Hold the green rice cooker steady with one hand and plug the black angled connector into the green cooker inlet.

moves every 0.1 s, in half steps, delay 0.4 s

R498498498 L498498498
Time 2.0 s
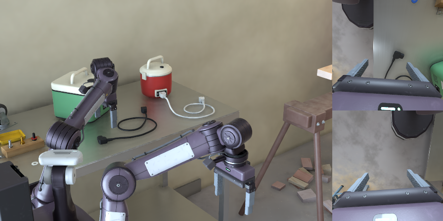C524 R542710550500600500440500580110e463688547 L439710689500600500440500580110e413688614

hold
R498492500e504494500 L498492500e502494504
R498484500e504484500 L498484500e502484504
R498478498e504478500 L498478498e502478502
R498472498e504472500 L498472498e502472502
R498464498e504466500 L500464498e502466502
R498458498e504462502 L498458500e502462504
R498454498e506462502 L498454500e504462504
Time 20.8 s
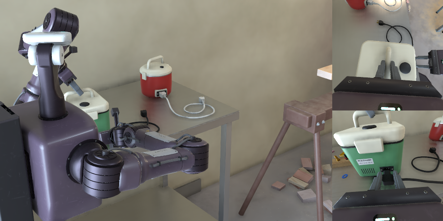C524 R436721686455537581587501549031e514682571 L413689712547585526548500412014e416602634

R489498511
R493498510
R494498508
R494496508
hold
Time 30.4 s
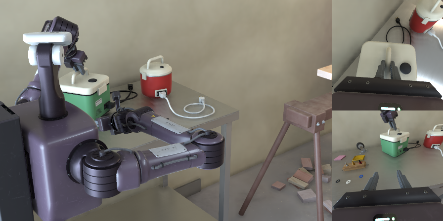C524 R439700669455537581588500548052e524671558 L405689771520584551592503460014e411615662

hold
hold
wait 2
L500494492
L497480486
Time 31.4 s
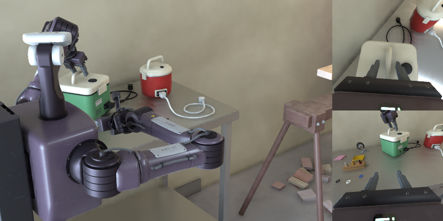C524 R439700669455537581588500548052e524671558 L405689771519584551592503460045e411615662

L492454460
L495456452
L493458448
L494466454
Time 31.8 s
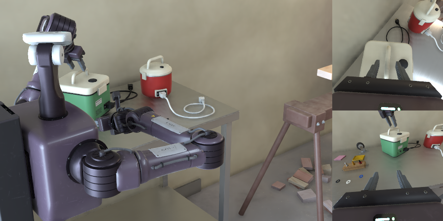C524 R439699669455537581588500548052e524671558 L403681766520584551592503460045e410611657

L496476466
L499488480500500500500
hold
hold
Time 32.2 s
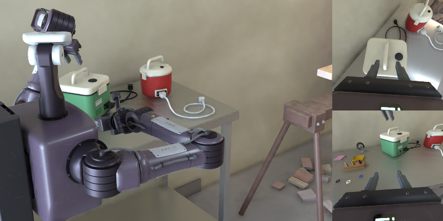C524 R439700669455537581588500548052e524671558 L402671756520584551592503460045e411605648

hold
hold
hold
L500496496
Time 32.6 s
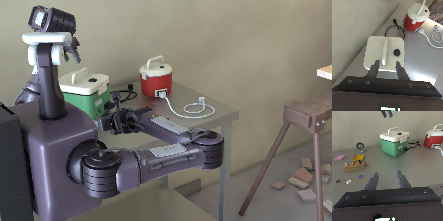C524 R439700669455537581588500548052e524671558 L401669752519584551592503460045e412604644

L500494496
hold
hold
hold
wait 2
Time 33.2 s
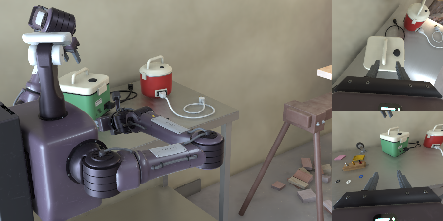C524 R439700669455537581588500548052e524671558 L401668752520584551592503460045e412604643

hold
hold
hold
hold
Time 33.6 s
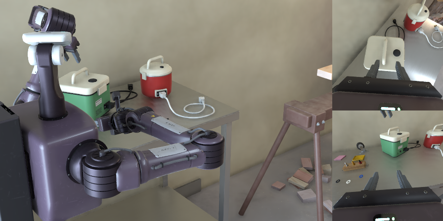C524 R439700669455537581588500548052e524671558 L401668752519584551592503460045e412604643

hold
hold
hold
hold
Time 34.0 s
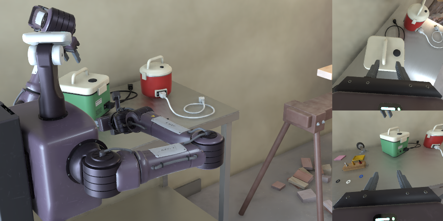C524 R439700669455537581588500548052e524671558 L401668752519584551592503460045e412604643

done
